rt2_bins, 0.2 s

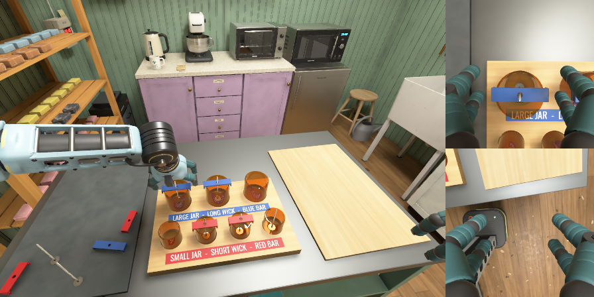R 284 -381 232, 20 -1 -98, -4 -100 0, 76, tips 19 -46 131, 19 46 131, -19 46 131, -19 -47 131. L 550 116 114, 44 5 -90, 10 -99 0, 95, tips 19 56 131, 19 -55 132, -19 -56 131, -19 56 131. Base. Camera 139 -5 548, 78 -3 -62, -4 -100 0

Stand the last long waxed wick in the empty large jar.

0 128 128 128 128 128 128 80 128 128 128 128 128 128 128 128 128 128 128 128 128 128 147 128 128 128 36 128 128 128 128 128 128 128 128 128 128 128 128 128 128 128
